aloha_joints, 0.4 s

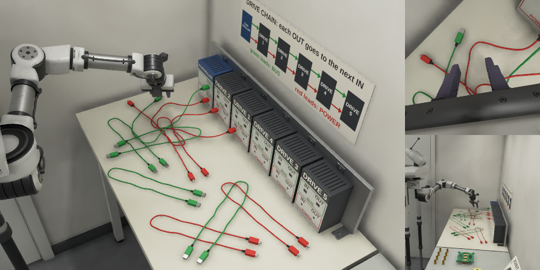R joints -78 105 102 96 -73 -71 -85, 750 376 99, 25 44 -86, 88 -47 2, 44. Torso joints 616. Base. Camera 337 -820 1053, 32 66 -68, 90 -43 1
[-1.368, 1.836, 1.773, 1.679, -1.281, -1.245, -1.486, 0.40, 0.616, 0.000, 0.000, 0.000]

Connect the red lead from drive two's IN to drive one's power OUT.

[-1.375, 1.814, 1.847, 1.566, -1.309, -1.424, -1.884, 0.40, 0.615, 0.000, 0.000, 0.000]
